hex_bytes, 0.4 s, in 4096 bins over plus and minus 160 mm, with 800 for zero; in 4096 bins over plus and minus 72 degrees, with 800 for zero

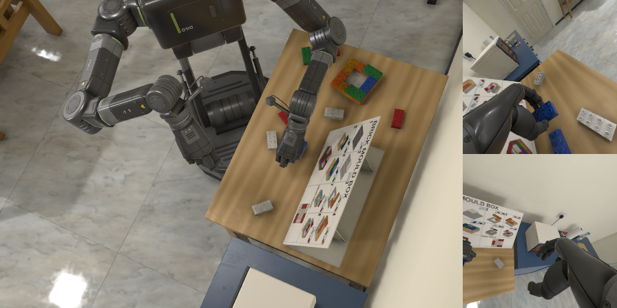R -269 1354 496, 0 100 0, 51 0 -86, 54, tips 15 12 124, 23 81 125, 6 81 125, -10 40 66, -22 39 59. L -75 1717 608, 0 100 -1, 45 1 89, 25, tips 15 -28 124, 23 -68 125, 6 -68 125, -10 -41 57, -21 -40 52. Base. Camera 1801, -14 93 34, 99 15 0

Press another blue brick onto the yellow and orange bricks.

8008048028008008006FB800800800800800800800800800800800800800800800753D1A80480480186FE3D8008008008008008008008008008027F47F37FB7F47F3800800800
